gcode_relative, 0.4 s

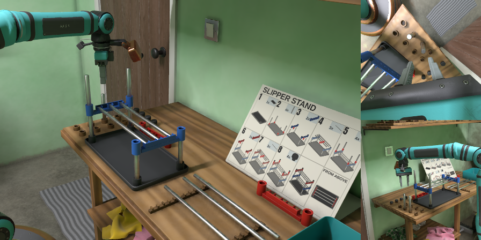R 485 385 207, -1 0 -100, 15 99 0, 38. Base. Camera 428 -1048 671, 23 88 -41, 97 -25 2

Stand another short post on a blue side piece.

G91 G1 X-4.3 Y6.4 Z-24.3
